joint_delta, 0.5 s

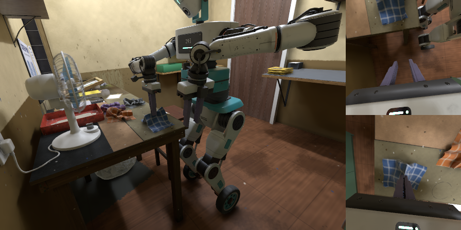R joints 69 16 -80 104 71 -99 85, 381 -12 818, 0 0 -100, 0 -100 0, 3. L joints 98 77 -105 125 95 -74 -43, 352 277 861, 0 -21 -98, -100 0 0, 40. Torso joints 321. Base. Camera 714 744 1134, -47 -79 -38, -84 53 -6

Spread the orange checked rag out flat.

R584503510514590476492501 L499499499500498502501500 T501 B500500500
